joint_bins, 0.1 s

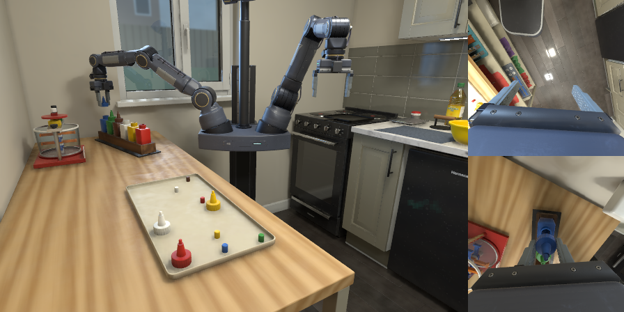R joints 96 35 -24 40 21 88 -169, -72 -771 209, 0 0 -100, -85 53 0, 40. L joints 0 10 -1 87 -20 83 1, 430 308 305, 0 0 -100, 0 100 0, 110. Torso joints 582. Base. Camera 1513 -47 395, -96 0 -29, 0 100 0

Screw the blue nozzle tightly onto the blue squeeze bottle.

119 118 125 153 122 101 126 72 128 128 128 128 128 128 128 255 128 128 128 128
